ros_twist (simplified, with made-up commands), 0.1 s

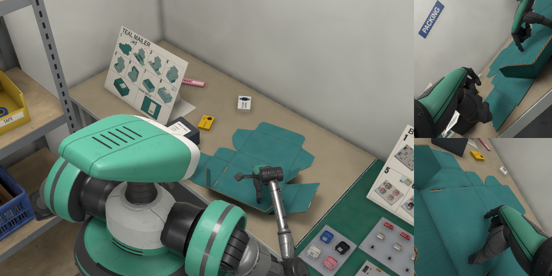R 525 -143 14, 1 1 -100, 87 49 1, 69, tips 15 -12 122, 15 101 125, 6 43 74, -10 40 66, -21 39 60. L 485 113 73, 55 -7 -83, -72 45 -52, 27, tips 16 -18 106, 16 -76 107, 6 -43 74, -10 -40 66, -22 -39 60. Base. Camera -482 -426 1269, 64 31 -70, 44 -90 0

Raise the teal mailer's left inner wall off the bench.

right_twist: {linear: {x: 0.000, y: 0.000, z: 0.000}, angular: {x: 0.00, y: 0.00, z: 0.00}}
right_gripper: {position: 0.055}
right_thumb: {thumb_x: 0.000, thumb_y: 0.000, thumb_z: 0.000}
right_index: {index_x: 0.000, index_y: 0.000, index_z: 0.000}
right_middle: {middle_x: 0.000, middle_y: 0.000, middle_z: 0.000}
right_ring: {ring_x: 0.000, ring_y: 0.000, ring_z: 0.000}
right_little: {little_x: 0.000, little_y: 0.000, little_z: 0.000}
left_twist: {linear: {x: -0.007, y: 0.009, z: -0.018}, angular: {x: 0.02, y: 0.15, z: 0.00}}
left_gripper: {position: 0.027}
left_thumb: {thumb_x: 0.000, thumb_y: 0.000, thumb_z: 0.000}
left_index: {index_x: 0.000, index_y: 0.000, index_z: 0.000}
left_middle: {middle_x: 0.000, middle_y: 0.000, middle_z: 0.000}
left_ring: {ring_x: 0.000, ring_y: 0.000, ring_z: 0.000}
left_little: {little_x: 0.000, little_y: 0.000, little_z: 0.000}
cmd_vel: {linear: {x: 0.000, y: 0.000}, angular: {z: 0.00}}
